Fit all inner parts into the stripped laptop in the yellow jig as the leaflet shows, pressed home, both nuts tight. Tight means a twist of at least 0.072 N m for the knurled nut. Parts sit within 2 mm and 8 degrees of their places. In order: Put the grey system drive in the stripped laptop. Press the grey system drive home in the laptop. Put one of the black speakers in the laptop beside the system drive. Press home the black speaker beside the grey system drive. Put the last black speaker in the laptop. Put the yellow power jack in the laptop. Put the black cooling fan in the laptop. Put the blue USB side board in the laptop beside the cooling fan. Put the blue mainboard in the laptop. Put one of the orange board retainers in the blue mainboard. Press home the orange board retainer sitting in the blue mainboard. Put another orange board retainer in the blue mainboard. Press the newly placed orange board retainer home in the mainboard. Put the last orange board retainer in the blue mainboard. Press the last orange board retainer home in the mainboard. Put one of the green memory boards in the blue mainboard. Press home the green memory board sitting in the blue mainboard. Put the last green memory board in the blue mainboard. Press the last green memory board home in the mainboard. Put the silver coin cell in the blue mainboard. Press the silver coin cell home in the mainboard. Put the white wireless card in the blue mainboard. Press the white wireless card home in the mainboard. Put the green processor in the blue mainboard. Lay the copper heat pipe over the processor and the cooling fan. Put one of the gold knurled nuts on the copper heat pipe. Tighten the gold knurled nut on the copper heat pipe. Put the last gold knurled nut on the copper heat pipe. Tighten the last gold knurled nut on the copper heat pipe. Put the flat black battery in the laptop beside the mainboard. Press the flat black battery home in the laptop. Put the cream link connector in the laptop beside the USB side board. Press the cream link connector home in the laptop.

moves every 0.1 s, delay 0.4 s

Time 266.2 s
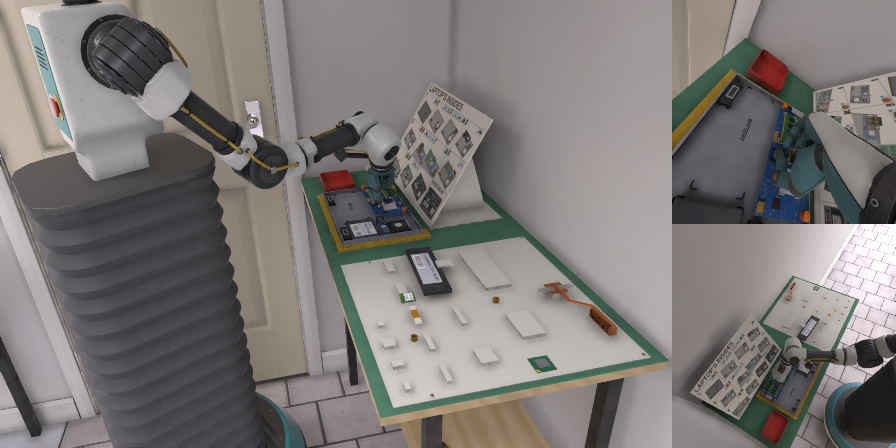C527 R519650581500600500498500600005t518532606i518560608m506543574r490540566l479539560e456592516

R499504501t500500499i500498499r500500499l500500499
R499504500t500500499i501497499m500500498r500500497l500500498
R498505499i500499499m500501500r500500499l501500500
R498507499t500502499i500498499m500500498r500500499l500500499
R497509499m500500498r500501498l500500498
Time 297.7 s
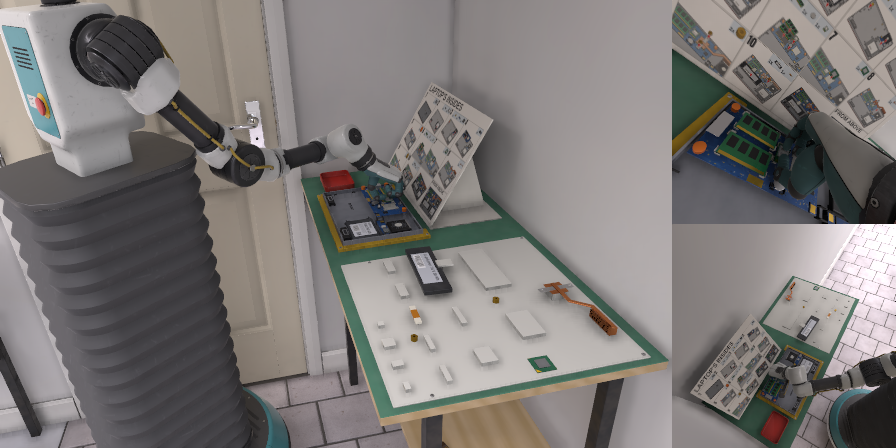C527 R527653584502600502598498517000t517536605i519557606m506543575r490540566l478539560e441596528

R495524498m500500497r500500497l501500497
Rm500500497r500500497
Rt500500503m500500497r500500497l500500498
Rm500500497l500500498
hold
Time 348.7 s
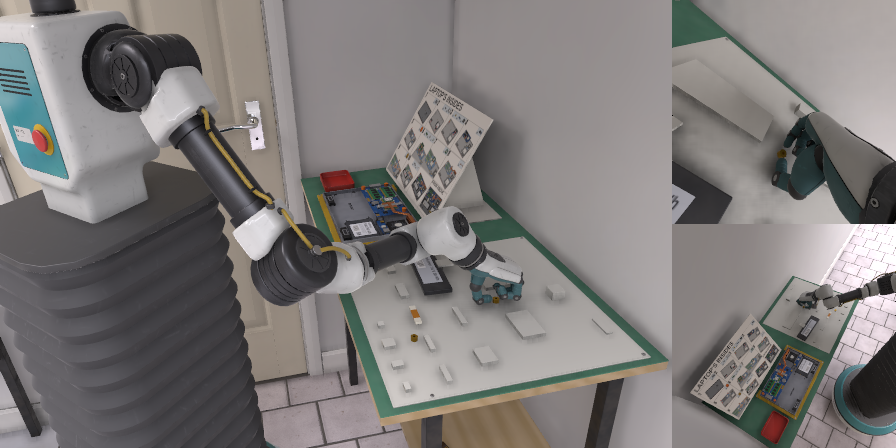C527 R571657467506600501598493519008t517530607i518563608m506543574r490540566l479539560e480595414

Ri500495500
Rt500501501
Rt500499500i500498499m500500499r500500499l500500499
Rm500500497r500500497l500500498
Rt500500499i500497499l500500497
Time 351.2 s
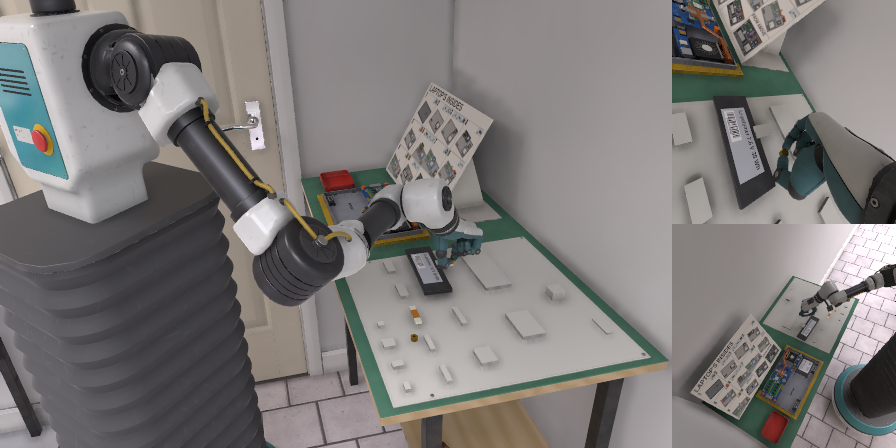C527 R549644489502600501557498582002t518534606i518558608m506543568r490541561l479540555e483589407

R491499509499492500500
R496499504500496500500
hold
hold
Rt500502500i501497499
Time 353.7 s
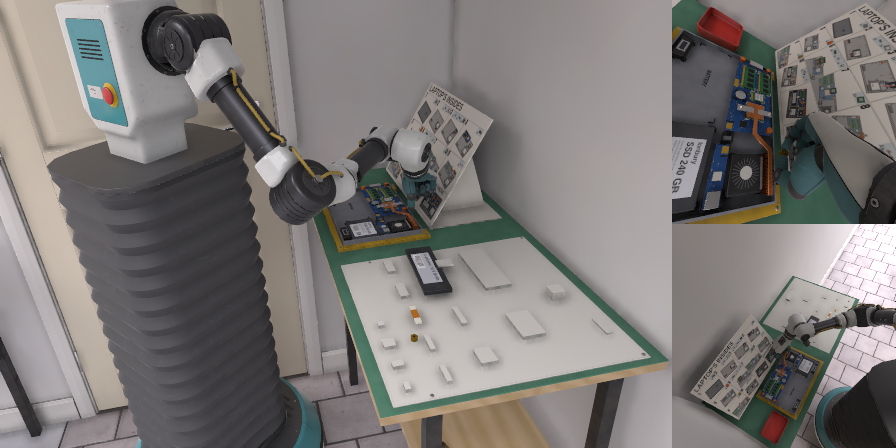C527 R541644559501600500528500596002t517534606i519558608m506543568r490541561l479540555e480593480

hold
hold
hold
hold
hold
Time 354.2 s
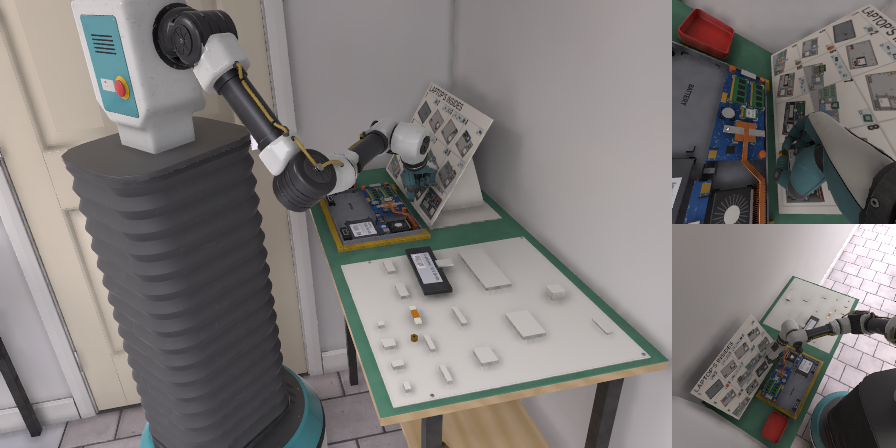C527 R542644566501600500529500596002t517534606i519558608m506543568r490541561l479540555e480593485

hold
hold
hold
hold
hold
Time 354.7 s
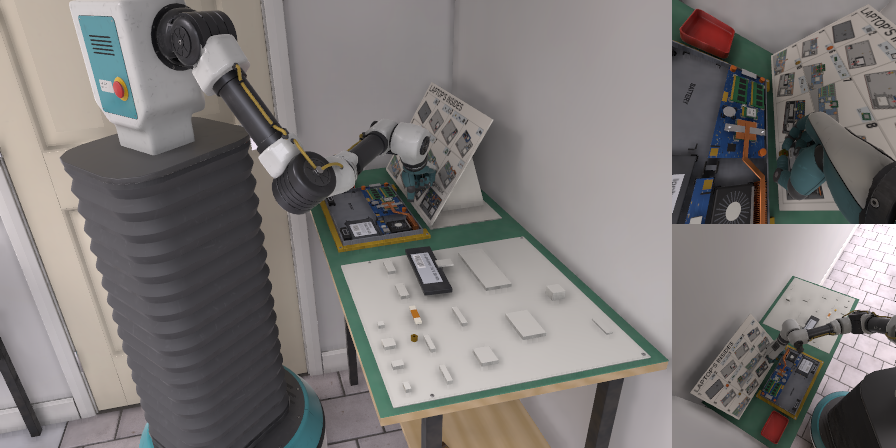C527 R542644566501600500529500596002t517534606i519558608m506543568r490541561l479540555e480593486

hold
R498498502500496500500
R497498504500491500500
R496498506501483500500
R494499509501475500500
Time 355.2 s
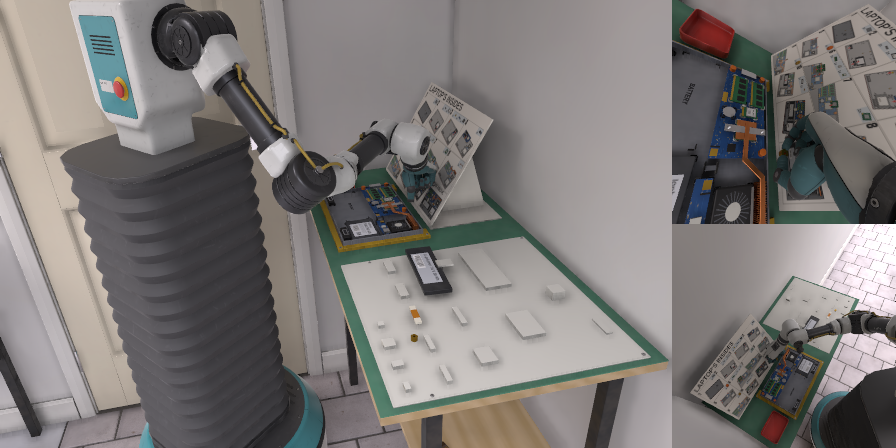C527 R542644566501600500529499596002t517534606i519558608m506543568r490541561l479540555e480593486

R493499511502468500500
R492499513502463500500
R492498514502460500500
R491498514502461501500
R492498512501464501500
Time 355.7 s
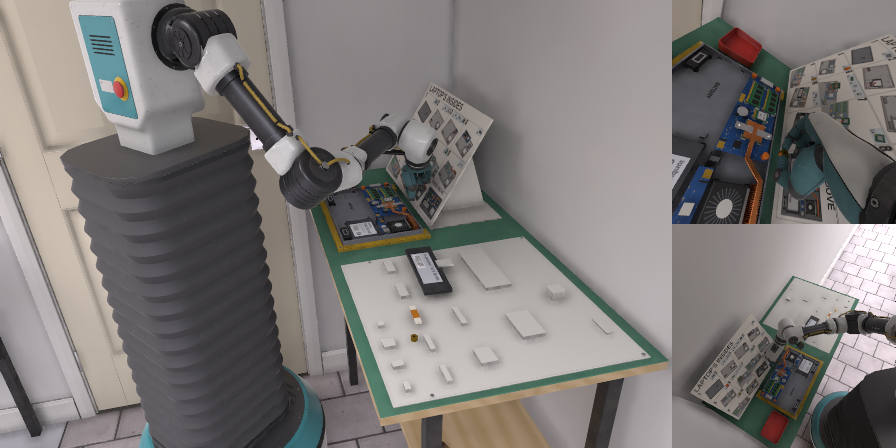C527 R540644569500600502492498600002t517534606i519558608m506543568r490541561l479540555e485593492

R493499510501470501500
R495504507500477501500
R496509505500485500500
R497511502500492500500
R498509500
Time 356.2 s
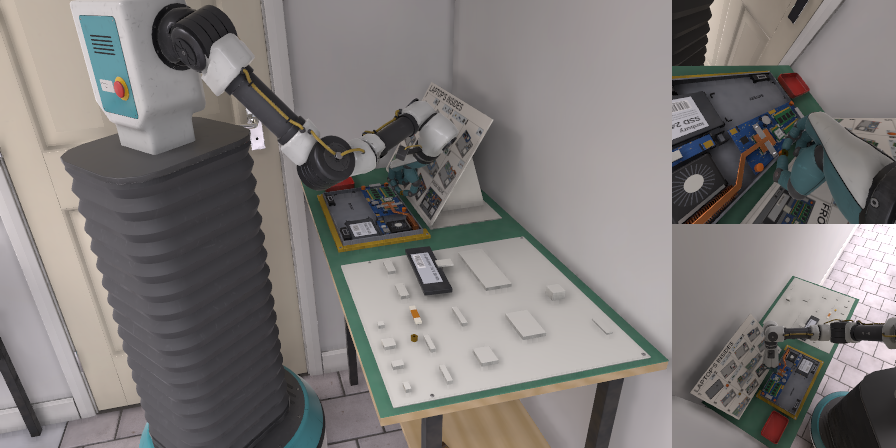C527 R536644576497600505433494574002t517534606i519558608m506543568r490541561l479540555e491593515

Rt501503498i500498499
R499500500
hold
hold
hold
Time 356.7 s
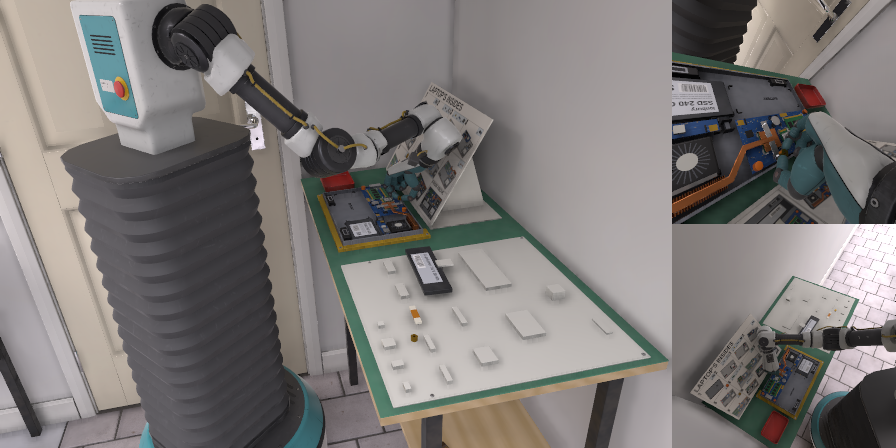C527 R535649577495600504422494563002t518534606i519558608m506543568r490541561l479540555e491593523

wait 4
R498498499
hold
hold
hold
R499499499
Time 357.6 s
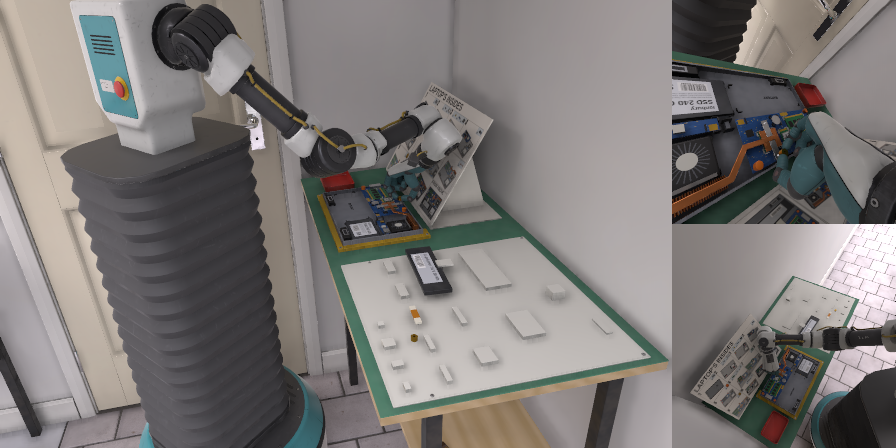C527 R535650577495600504423494563001t518535605i519558608m506543568r490541561l479540555e491593523

R499500499
R498501499t499502500
hold
R498500499
R499500499
hold
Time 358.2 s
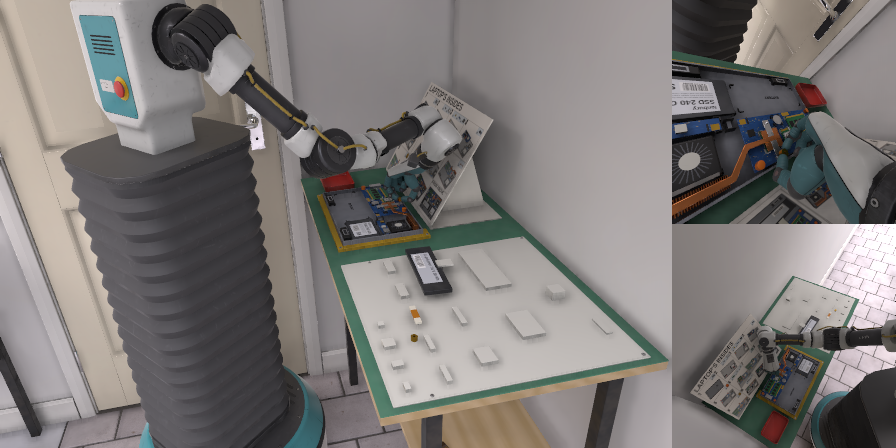C527 R535650576495600504423494563001t518535606i519558608m506543568r490541561l479540555e491593523

R500499500
R499499501
R499499501
R498499501
hold
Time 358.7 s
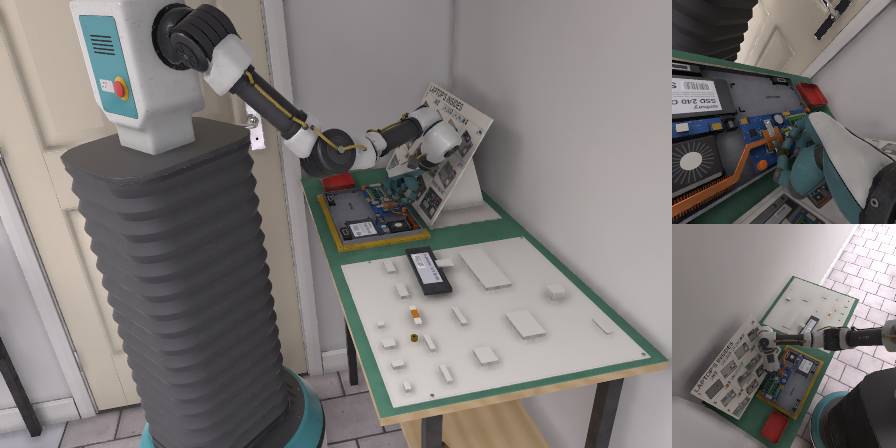C527 R535651576495600504423494563001t517534606i519558608m506543568r490541561l479540555e491593523

R498499500
hold
R498498499
R498498499
hold
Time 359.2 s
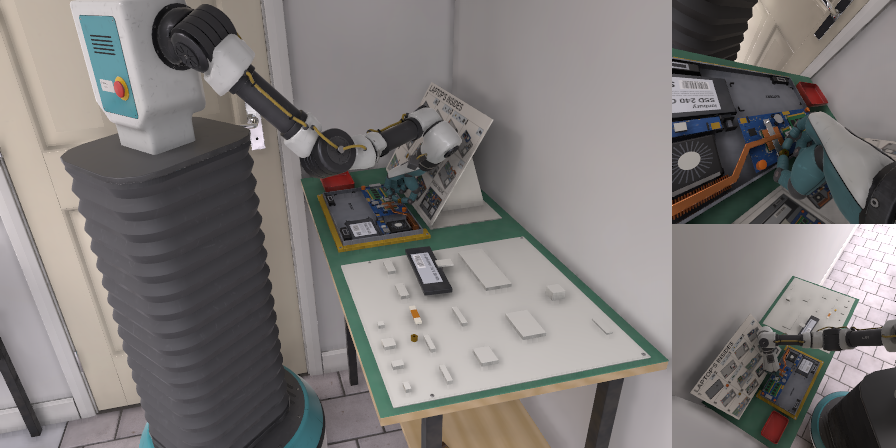C527 R535651577495600504423494563001t517535606i519558608m506543568r490541561l479540555e491593523

R499498499
hold
R499498500
hold
hold
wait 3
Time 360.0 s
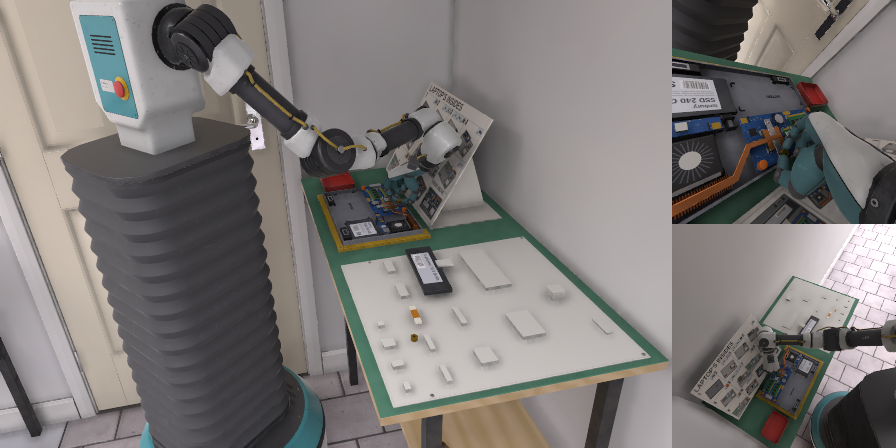C527 R535651576495600504423494563001t517535606i518558608m506543568r490541561l479540555e491593523

R499499499500522500500t501504498i501495498
R499499499500544500500t501506497i501494497m500501498r500501498l500500498
R499498497500551500500i501494497m500500497r500501497
R498498497501551500500m500500497
R498499498501550500500m500500497r500501498l500501498
R498499499500548499500i501492496m500501498r499501498
R498499499500546499500t501504498
R498498499500545499500
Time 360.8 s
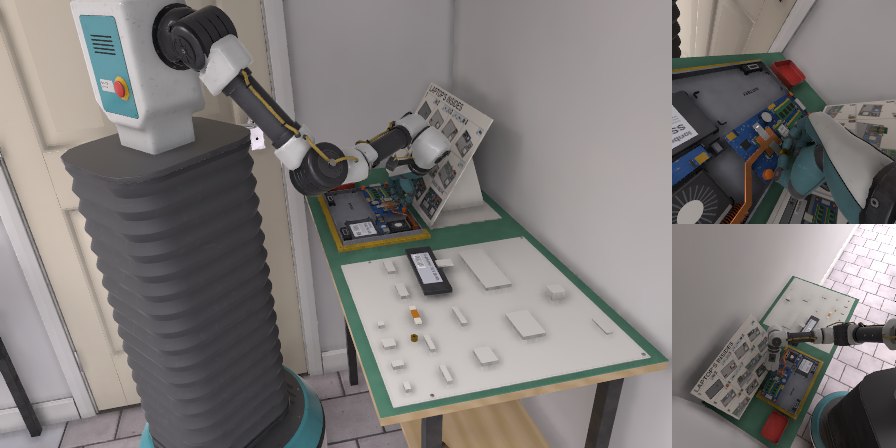C527 R535651576498600505471495595001t517536605i518559609m506544566r490542558l478540553e482598501

R498498499500545500500
R498499499500545500500
R498499499500545499500
R497499499499548499500
R497499499499551500500
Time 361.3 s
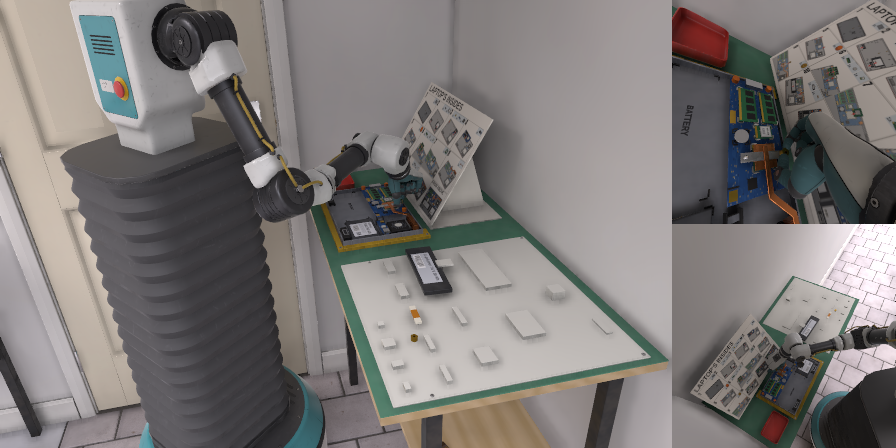C527 R535651576503600505553494584001t517536605i518559609m506545563r490543556l478541551e462607499

R497499499499554500500
R497499500499553499500m500500499
R497498500499553499500
R497498500499553500500
R497498500499537500500
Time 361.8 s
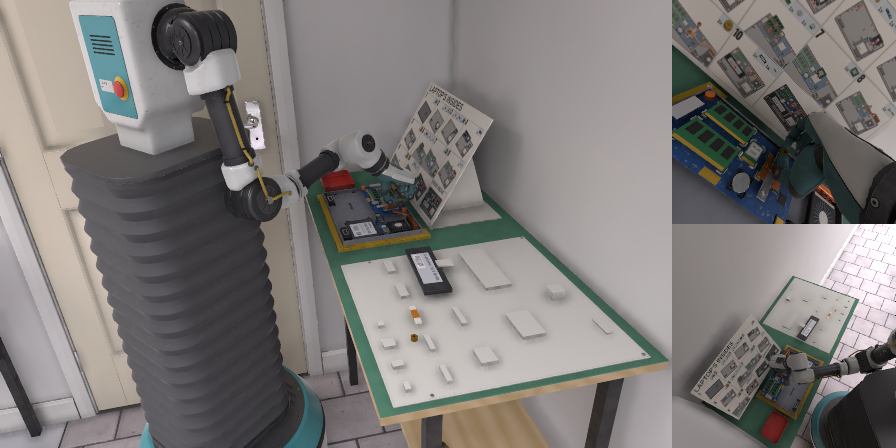C527 R535651575505600501599495512001t518536605i518559609m506545563r489543556l478541551e447612521

R498498500499515500500t500504498i501494497
Rt500502499i500498499
Rt500499500i500501500
Rt500497501i500503500
Rt500496502i500504500
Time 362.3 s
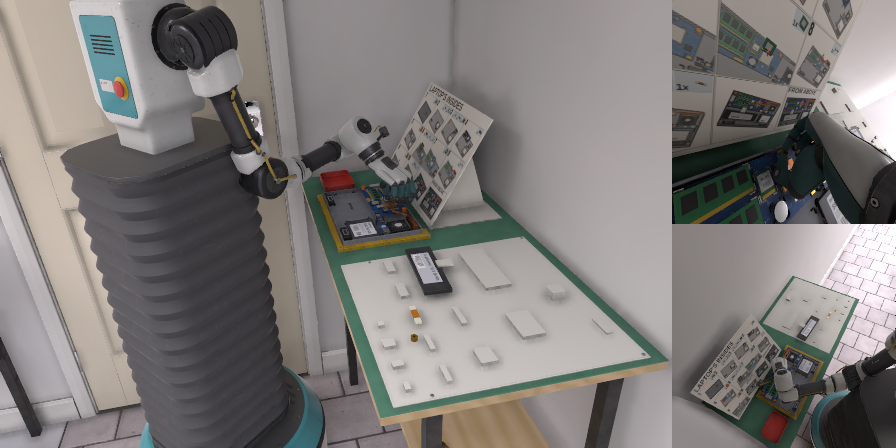C527 R534651575505600496577494437001t518535606i518558608m506545562r489543556l478541551e452609539

Rt500497501
Rt500500499i500503500m500499502r500499502l500500501
R499498501t500500499m500499506
Rt499500499i499500499m500499509r500498506l501498505
Rm500500508r500500504l501499503
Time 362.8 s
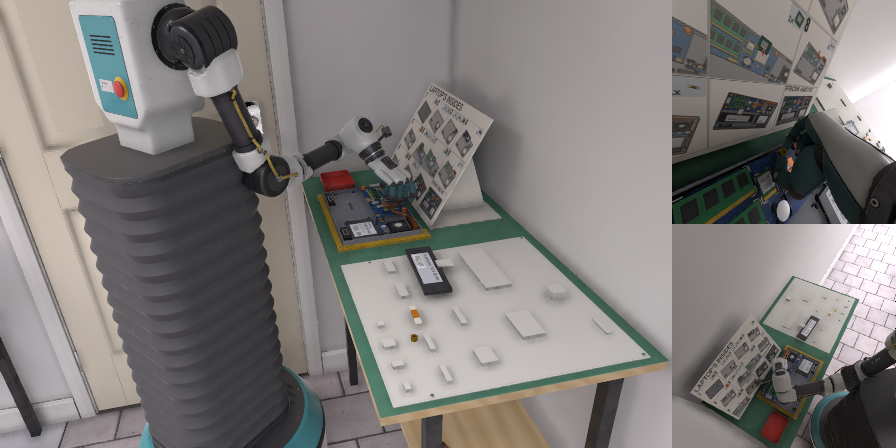C527 R534651575504600496577494436006t518532607i518561608m506545562r489543556l478541551e452609540

Rm500500506r500499503l501497504
Rm500500502r500500502l501498503
Rm500500502r500500502l501499503
Rr500500502
Rr500500502
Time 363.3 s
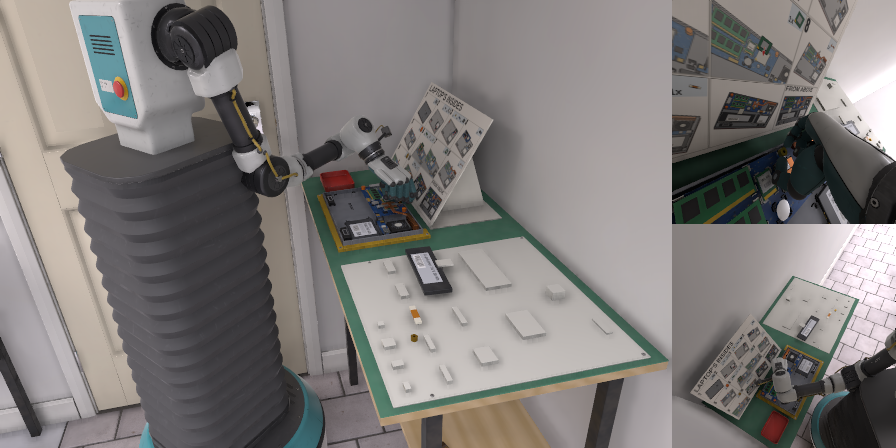C527 R534651575504600496577494437007t517531606i518563608m506543572r490541562l478540555e452609540

Rl500501501
Rr500500502
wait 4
R500499501501476501500
R501499502502453502500
R501498501501443501500
R500497500501442500500
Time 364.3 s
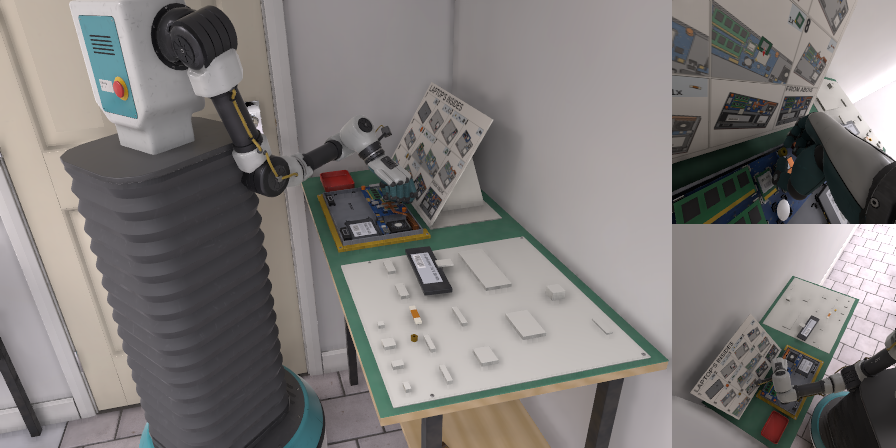C527 R534651575504600496577494437007t517531606i518563608m506543574r490541566l479539559e452609540

R500498500501443500500
R500498501501446499500
R500498502501448499500
R500498502500452500500
R500497501500453500500
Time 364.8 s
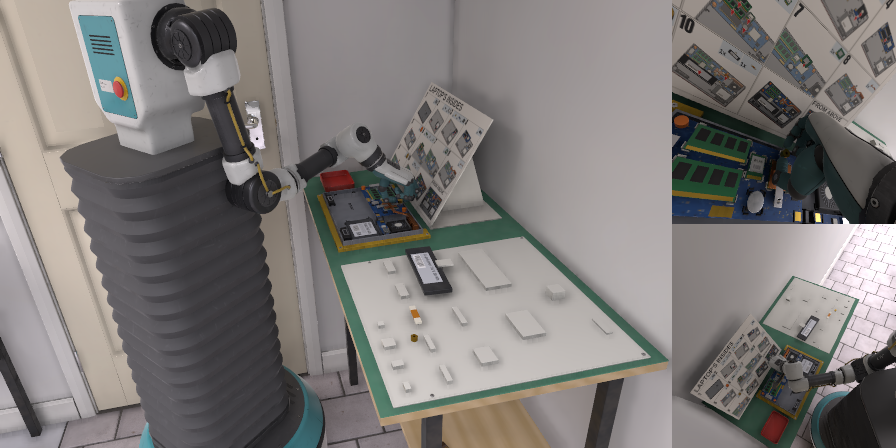C527 R535651576503600500599497516007t517531606i518563608m506543574r490541566l479539559e450612516

R499498501501454500500
R500498501501453500500
R500498502501453500500
R500497502500451501500
R499497502500450501500
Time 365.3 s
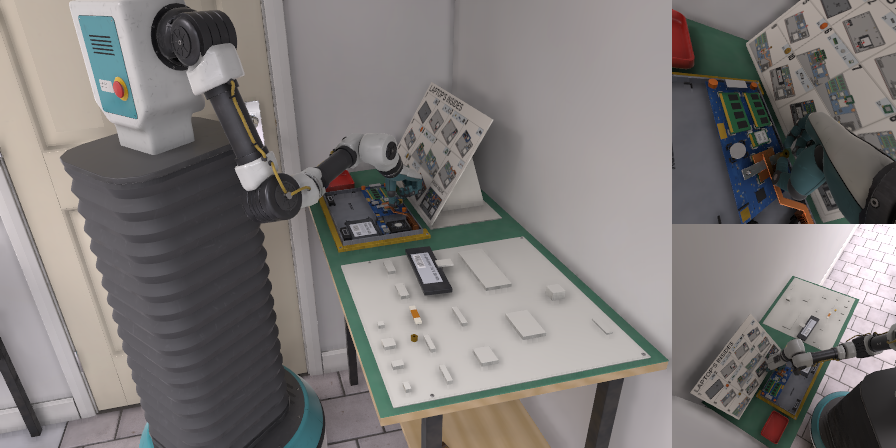C527 R535651576502600502547497588007t517531606i518563608m506543574r490541566l479539559e468604498

R500497502500448500500
R499498502501446500500t500502500
R498497502500444501500t500503499i500497499m500500499r500500499
R497497501500451501500t500503500i500497500m500501500r500499500
R497496501500470501500t501503499i501497499m500500499r500500499
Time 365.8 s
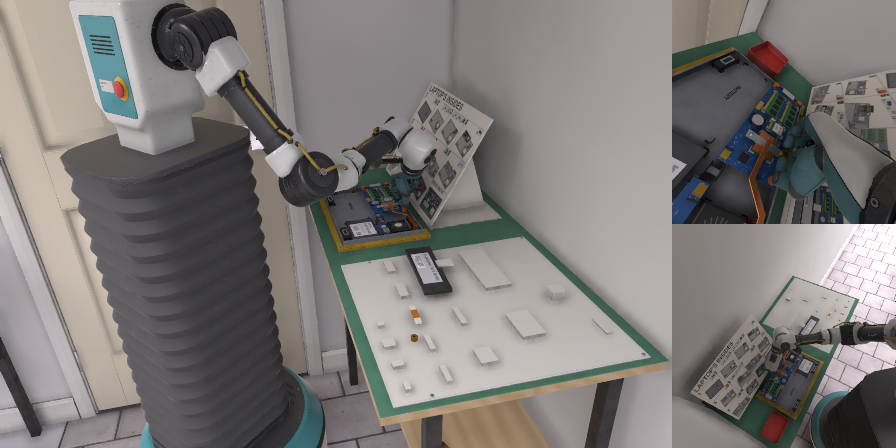C527 R535652576500600503462497593007t517531606i518563608m506543574r490541566l479539559e485597510

R498497500499496501500t501506498i501495498m500500497r500500497l500500497
R499498499499525500500t501508496i501493496l501500497
R499498498500546499500i501494497m500500497r500500497
R498498498500554500500t500508497i501494498m500500497r500500497l501501498
R498498499501555501500t501508497m500500497l500500498
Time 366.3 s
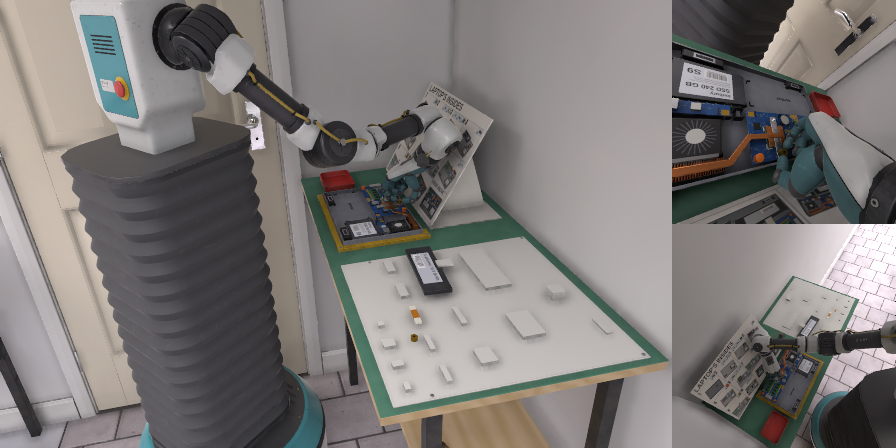C527 R535651577497600502409496542003t518534606i518560607m507543573r490540566l479539559e492591532

R497498500501553500500i501493497m500500497r500500497l500500498
R497499500501550500500t502508496i501492496m500500497r500501497l500500498
R497499500501548500500t502509496m500500497l500501498
R497499501500547500500m500500497r500501497l500501498
R497499501500547500500
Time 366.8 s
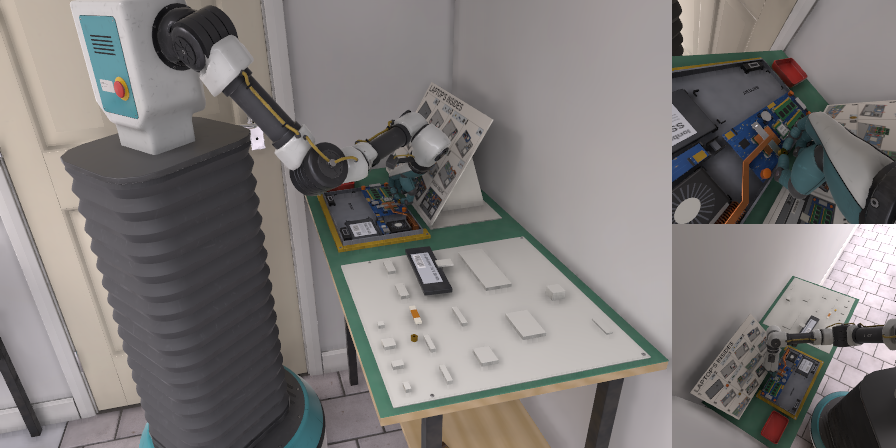C527 R536651576499600503471497596000t517536606i518558607m507543568r490540561l479540555e481598503

R497499502501547499500t502508496i501493496m500501498r500501498l500501498
R497499502500547499500i501493497
R497499502500548500500t503507497i501494497m500501499r500501499
R497499502500551500500t503506497r500501499
R497499502499554500500
